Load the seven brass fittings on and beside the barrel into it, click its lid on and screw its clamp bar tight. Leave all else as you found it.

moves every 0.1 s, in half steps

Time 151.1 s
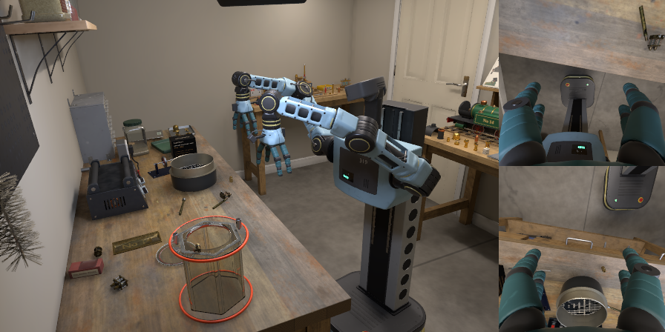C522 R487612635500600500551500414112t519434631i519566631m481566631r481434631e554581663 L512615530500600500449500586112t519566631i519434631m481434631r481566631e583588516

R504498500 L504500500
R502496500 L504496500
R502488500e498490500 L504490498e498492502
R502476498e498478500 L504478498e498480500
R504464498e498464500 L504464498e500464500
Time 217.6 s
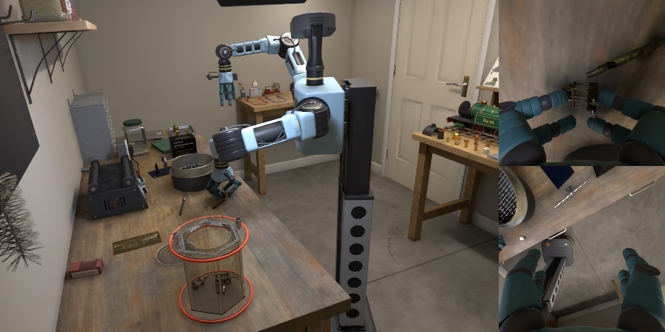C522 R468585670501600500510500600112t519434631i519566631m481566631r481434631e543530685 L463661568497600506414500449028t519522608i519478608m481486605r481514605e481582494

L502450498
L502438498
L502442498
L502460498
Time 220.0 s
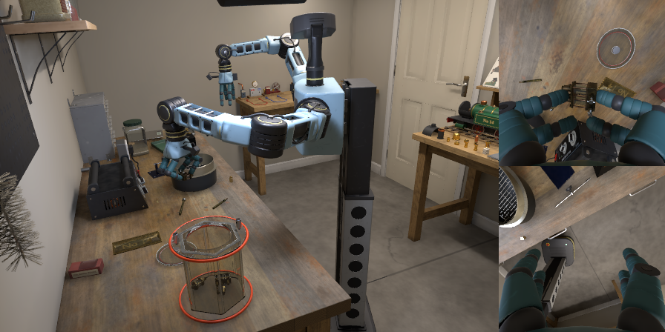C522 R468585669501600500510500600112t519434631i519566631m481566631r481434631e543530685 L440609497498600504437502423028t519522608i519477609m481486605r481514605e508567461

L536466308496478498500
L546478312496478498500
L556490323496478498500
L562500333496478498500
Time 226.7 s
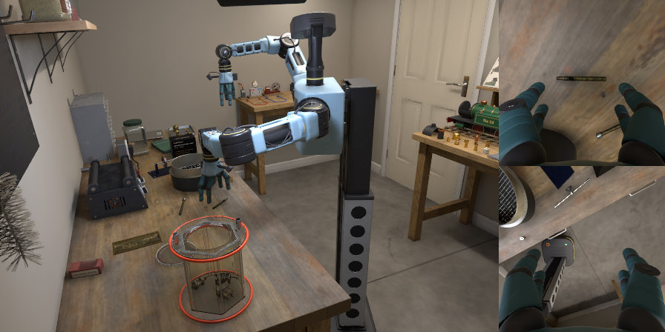C522 R468585670501600500510500600112t519434631i519566631m481566631r481434631e543530685 L457648551500600500446500416104t519560631i519440631m481440631r481560631e487580482

L504556500
L502550500
L502536500
L502520500
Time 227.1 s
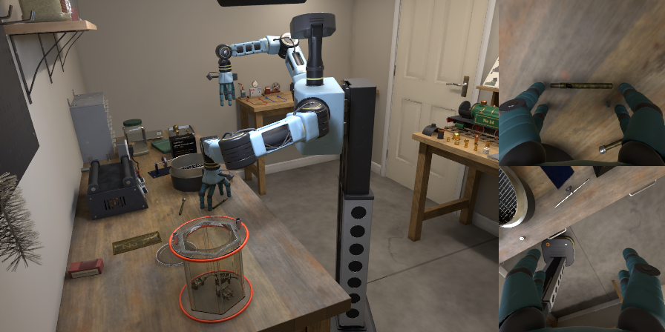C522 R468585670501600500510500600112t519434631i519566631m481566631r481434631e543530685 L457656552500600500446500416104t519560631i519440631m481440631r481560631e487583483

hold
hold
Lt500494500i500507500m500507500r500494500
Lt500488500i500513500m500513500r500488500
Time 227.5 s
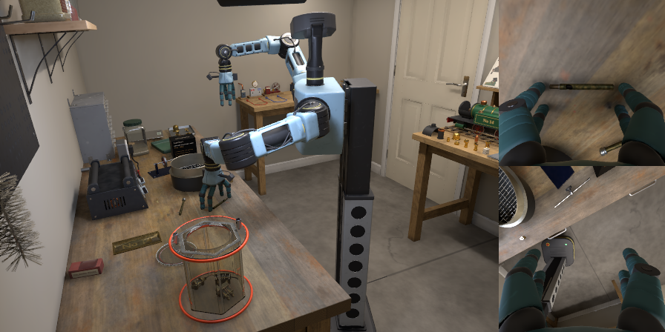C522 R468585670501600500510500600112t519434631i519566631m481566631r481434631e543530685 L458657552499600500446500416099t519558631i519442631m481442631r481558631e487584483

Lt500488500i500513500m500513500r500488500
Lt500494501i500504501m500503501r500496501
Lt500495501i500508501m500508501r500493501
Lt500493501i500511501m500510501r500491501
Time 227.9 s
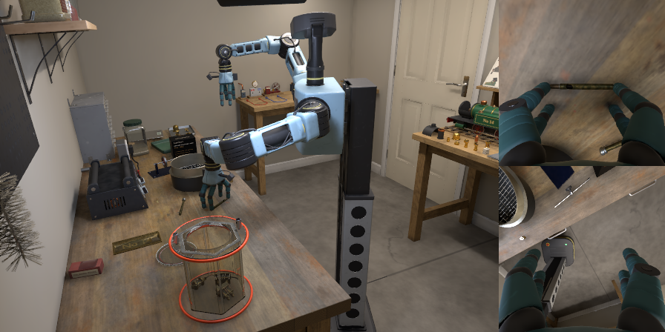C522 R468585670501600500510500600112t519434631i519566631m481566631r481434631e543530685 L458657552499600500446500416086t519551631i519449631m481450631r481550631e487584483

hold
L502498498i500511501
L502492498m500506501
L502470498
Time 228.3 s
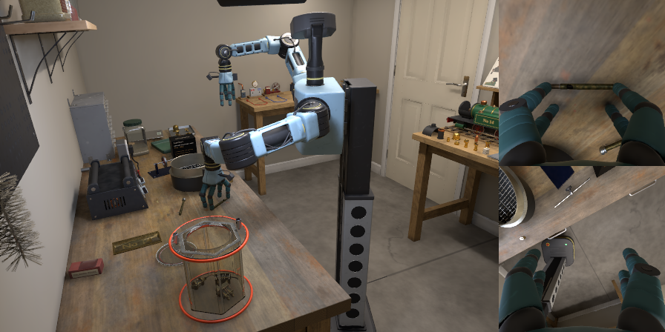C522 R468585670501600500510500600112t519434631i519566631m481566631r481434631e543530685 L458656552499600500446500416084t519550631i519450631m481457632r481544632e487583483

L502450498m500501500r500496500
L502438498i500510501m500502500
L504444498e500474496
L502460498e500478496
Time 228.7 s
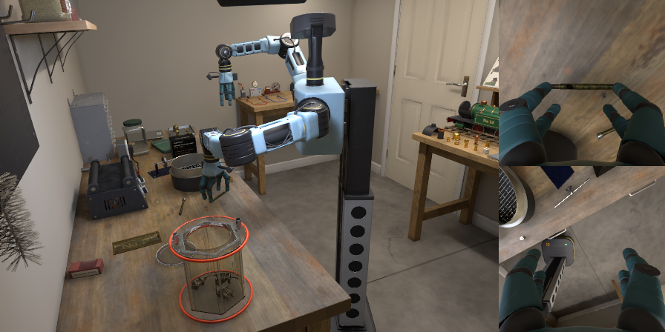C522 R468585670501600500510500600112t519434631i519566631m481566631r481434631e543530685 L458648552499600500446500416085t519550631i519450631m481459632r481541632e487580482

hold
hold
hold
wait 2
L496490490
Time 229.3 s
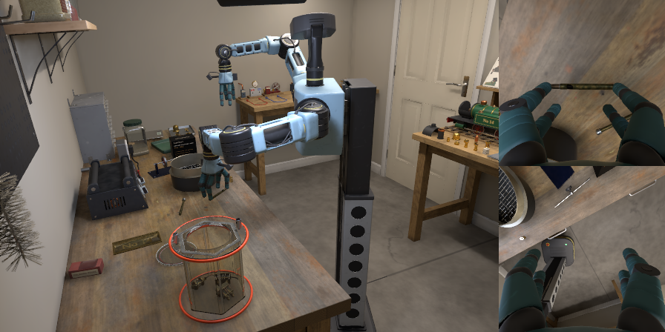C522 R468585670501600500510500600112t519434631i519566631m481566631r481434631e543530685 L457646552499600500446500416085t519550631i519450631m481460632r481541632e487579481

L488480478500498500500
L473458452500494500500
L461440426500492500500
L453424401500490500500
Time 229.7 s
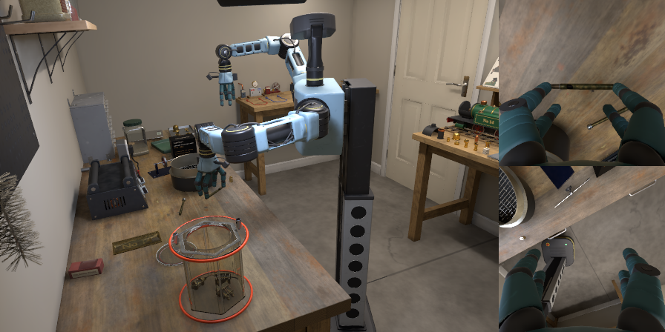C522 R468585670501600500510500600112t519434631i519566631m481566631r481434631e543530685 L455642547500600500447500415085t519550631i519450631m481460632r481541632e489577478

L451416383500490500500
L455412372500488500500
L459410364500488500500
L468410358498488500500
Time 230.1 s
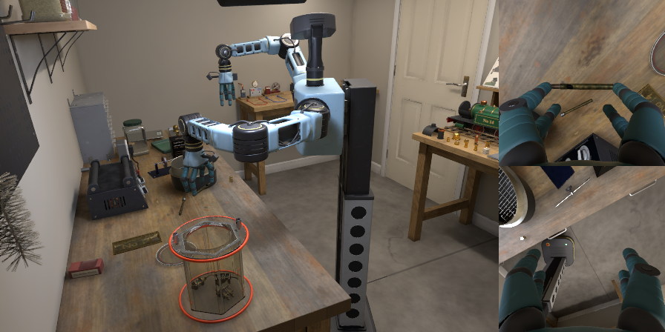C522 R468585670501600500510500600112t519434631i519566631m481566631r481434631e543530685 L446628527500600501453501412085t519550631i519450631m481460632r481541632e497573469

L474412352498488500500
L484416346498488500500e556478459
L492422338498488500500
L504430334498488500500
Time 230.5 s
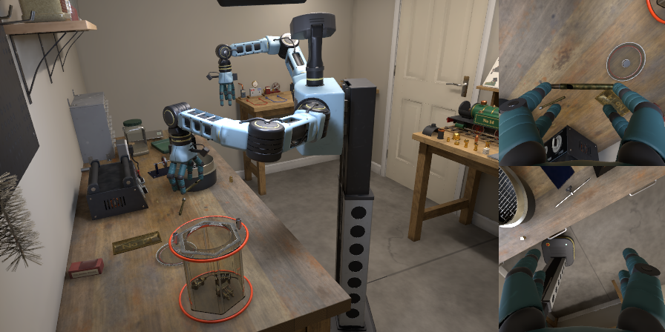C522 R468585669501600500510500600112t519434631i519566631m481566631r481434631e543530685 L442614503500600501459501409085t519550631i519450631m481460632r481541632e507570461

L514438330498488500500
L524448330498488500500
L532458330498488500500
L540468336498488500500
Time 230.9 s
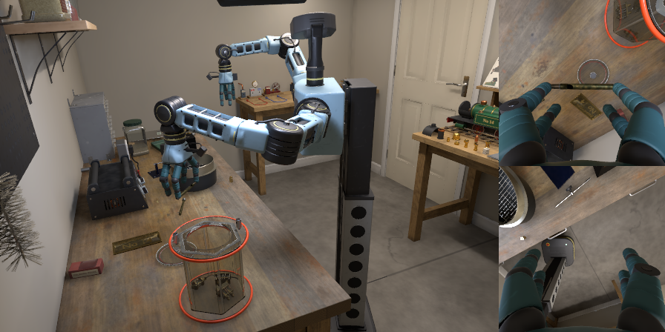C522 R468585669501600500510500600112t519434631i519566631m481566631r481434631e543530685 L444606479499600501464501407085t519550631i519450631m481460632r481541632e517570456

L548478341498488500500
L554486349498488500500
L558494357498488498500
L559498367496488498500
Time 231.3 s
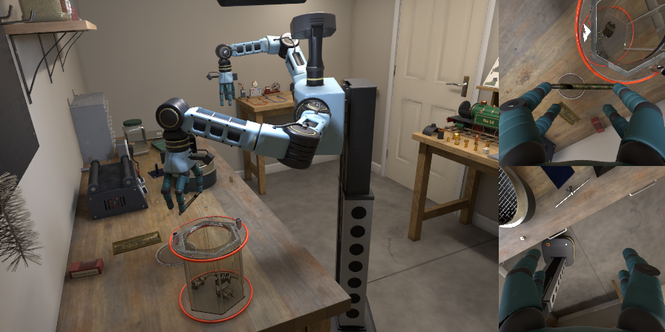C522 R468585669501600500510500600112t519434631i519566631m481566631r481434631e543530685 L451602454499600502470501405085t519550631i519450631m481460632r481541632e525572452

L561502377496488498500
L559510389496488500500
L555520405498488500500
L539534434
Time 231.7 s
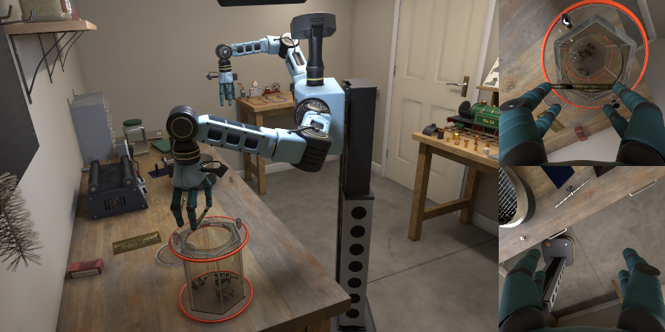C522 R468585669501600500510500600112t519434631i519566631m481566631r481434631e543530685 L460603435499600501476501403085t519550631i519450631m481460632r481541632e532573451

L522546462
L510546486
L504536496t500495500i500508501
Lt500498500i500503500
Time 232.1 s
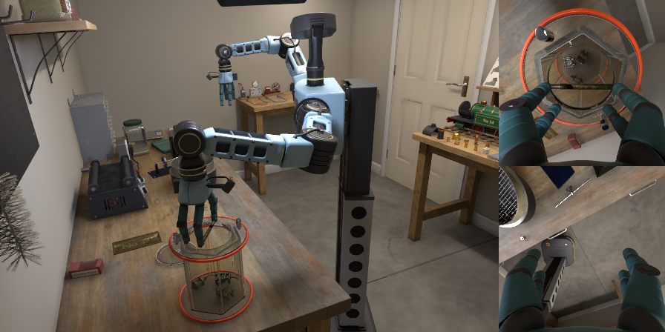C522 R468585669501600500510500600112t519434631i519566631m481566631r481434631e543530685 L463611428500600501479501402085t519550631i519449631m481460632r481541632e535574450

Lt500501500i500499500m500499500r500501500
Lt500503500i500497500m500496500r500504500
L502502502t500505500i500495500m500494500r500506500
Lt500510500i500491500m500481500r500518500
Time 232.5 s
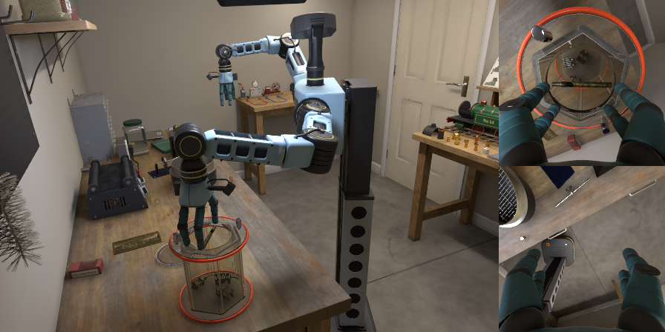C522 R468585669501600500510500600112t519434631i519566631m481566631r481434631e543530685 L464612428499600500479500402091t519553631i519446631m481457632r481543632e535574450

Lt500505500i500495500m500479499r500520499
Lm500480497r500519497
Lm500486496r500513497
hold
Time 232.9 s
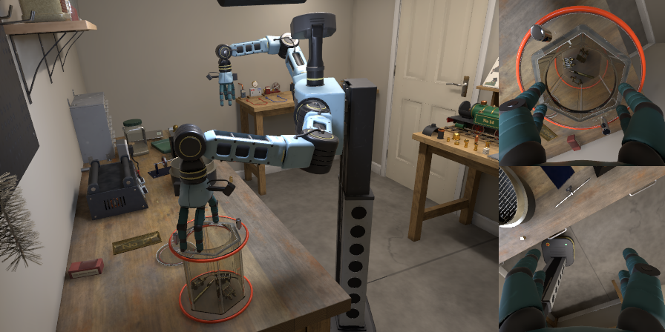C522 R468585669501600500510500600112t519434631i519566631m481566631r481434631e543530685 L464612428500600500479500402102t519559631i519441631m481436630r481564630e535574450

Lm500503500r500498500
Lt500498501i500502501m500505503r500495502
Lt500495501i500508502m500512504r500489503
Lt500493501i500510502m500512503r500488503
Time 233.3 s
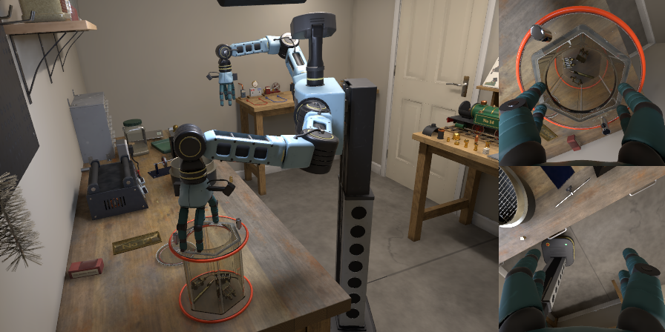C522 R468585669501600500510500600112t519434631i519566631m481566631r481434631e543530685 L464612428500600500479500402099t519558631i519442631m481438631r481561631e535574450

Lm500510502
L502494500m500507501r500493502
L502484500t500500501i500502500m500503500r500497500
L490468512500504500500t500490500i500516500m500515501r500485501
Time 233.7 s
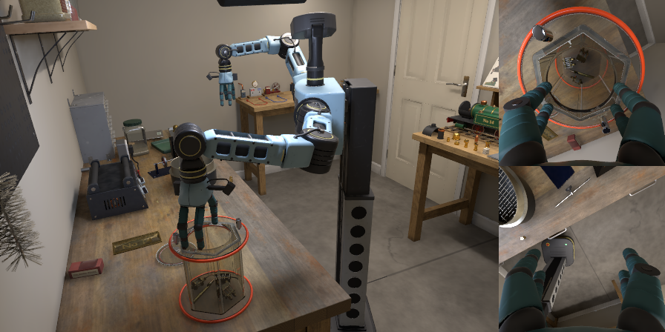C522 R468585669501600500510500600112t519434631i519566631m481566631r481434631e543530685 L464611428500600501479500402087t519552632i519450633m481447633r481553633e535574450

L472448530500512500500t500478500i500533497m500532499r500468499
L447442557500522500500t500467496i500547490m500547492r500453492
L425444583498530500500t500501498i500495496m500495497r500505497
L409454605498536500500t500505489i500494482m500491485r500508485e418472527
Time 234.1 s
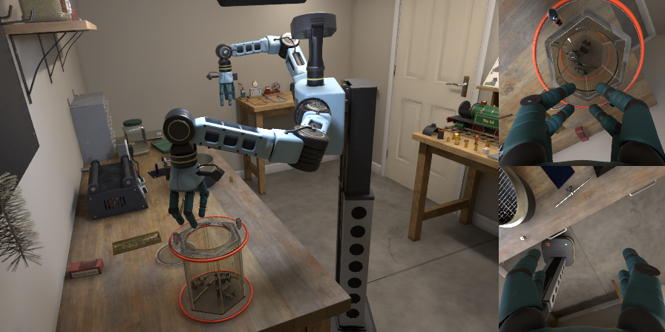C522 R468585669501600500510500600112t519434631i519566631m481566631r481434631e543530685 L458604433500600501472501404027t519527631i519484629m481481631r481519631e528572452

L403458619500538500500t500501482m500491482r500509482e414468535
L405464631500540502500t500492483i500500485m500503483r500497483
L410466641500540502500t500492488i500503490m500506488r500494488
L418472647500538502500t500492493i500506494m500507492r500493492
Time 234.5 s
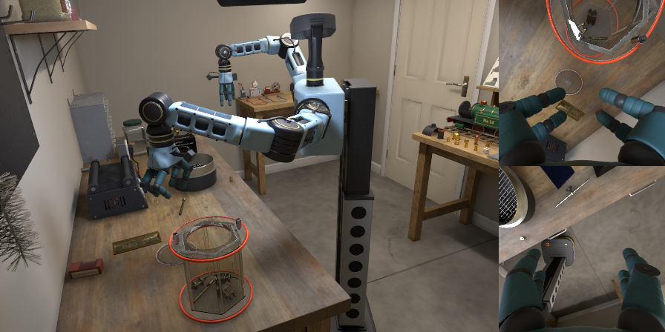C522 R468585669501600500510500600112t519434631i519566631m481566631r481434631e543530685 L441597454500600500450500413038t519528612i519473613m481472614r481528614e514567458

L443482613500528500500t500492497i500507497m500507496r500493496
Lt500497499i500504498m500504498r500496498
Lt500490494i500515491m500514491r500486491
L502498504502502502500t500498499i500503498m500503498r500497498
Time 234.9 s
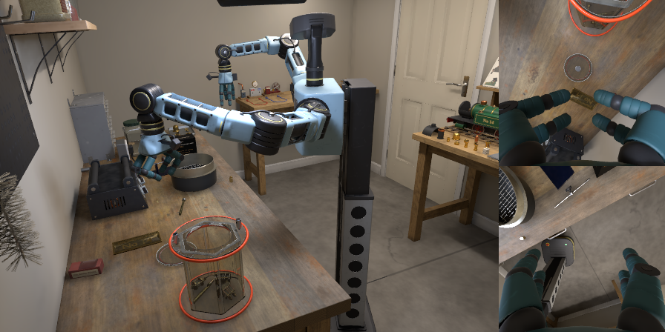C522 R468585670501600500510500600112t519434631i519566631m481566631r481434631e543530685 L433595468500600499440500420026t519521609i519479609m481478609r481522609e506565463

Lt500500501i500499501m500500501r500500501
hold
hold
L500506514500504500500
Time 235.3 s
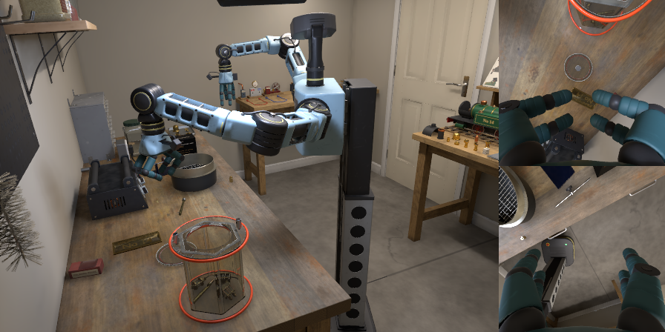C522 R468585669501600500510500600112t519434631i519566631m481566631r481434631e543530685 L434595468499600500440500420022t519519609i519481608m481481609r481519609e506565462

L500516528500508500500
L497534556500516500500
L495550580500524500500
L493564602500532500500
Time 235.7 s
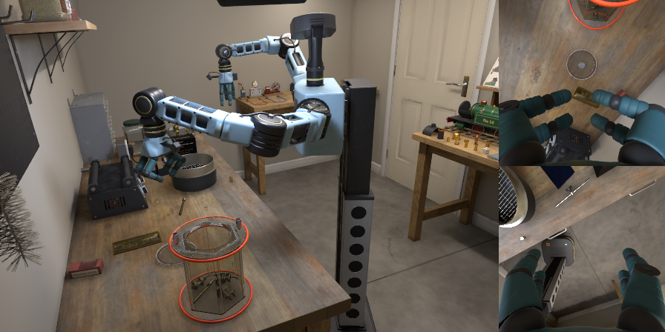C522 R468585669501600500510500600112t519434631i519566631m481566631r481434631e543530685 L433600475500600500434500425023t519520609i519480609m481481609r481519609e506567463

L491574614500536500500
L491578622500538500500
L491580624502538500500
L491580624502538500500
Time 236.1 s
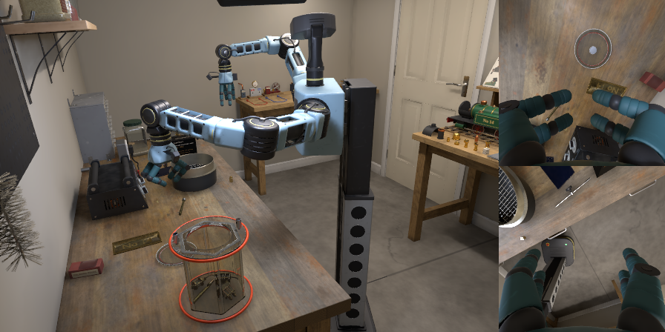C522 R468585669501600500510500600112t519434631i519566631m481566631r481434631e543530685 L431610491500600499422499437023t519520609i519480609m481481609r481519609e501570466

L491580624502538500500
L491580624502540500500
L491580626502540500500e447520555
L489580624502540500500e447520561
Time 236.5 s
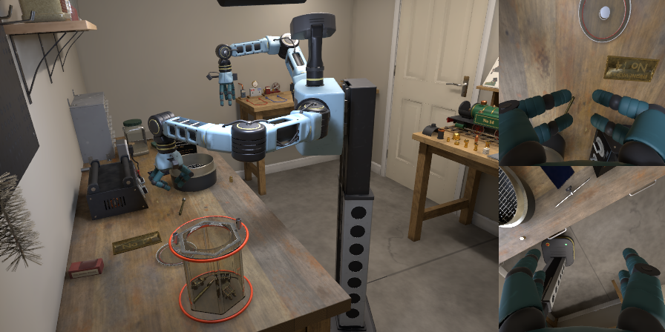C522 R468585669501600500510500600112t519434631i519566631m481566631r481434631e543530685 L429623510500600500411500455023t519520609i519480609m481481609r481519609e494573472

L489578624500538502500
L491580624500538502500
L491578622500538502500
L491576618502538500500
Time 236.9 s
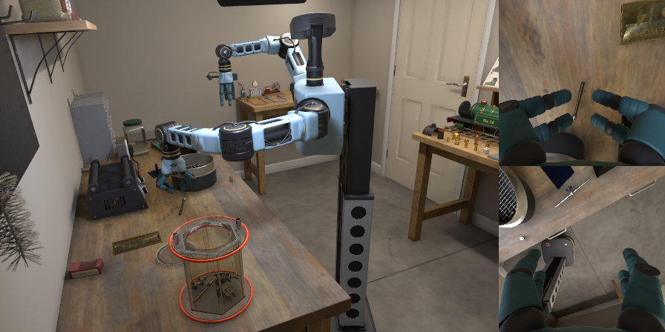C522 R468585670501600500510500600112t519434631i519566631m481566631r481434631e543530685 L427636530500600499403500475023t519520609i519480609m481481609r481519609e486577484

L491570610502534502500
L491556588502528502500
L495540564500520502500
L498522534
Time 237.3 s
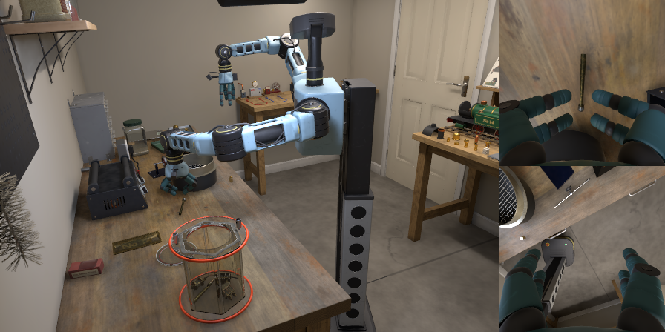C522 R468585670501600500510500600112t519434631i519566631m481566631r481434631e543530685 L425647548501600500400501494023t519520609i519480609m481481609r481519609e480582496

hold
hold
L502500500
hold
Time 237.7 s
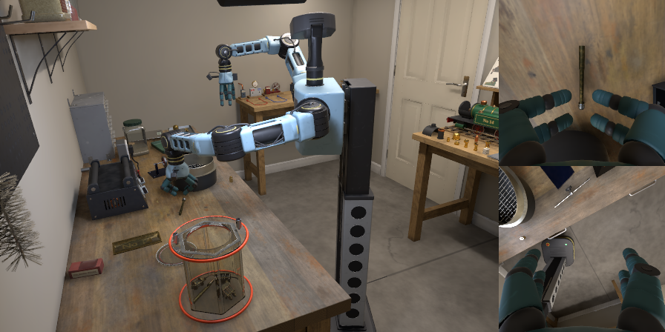C522 R468585670501600500510500600112t519434631i519566631m481566631r481434631e543530685 L425649550500600500400500496023t519520609i519480609m481481609r481519609e480582497

hold
L502510498
L502524496
L502546496502500500500
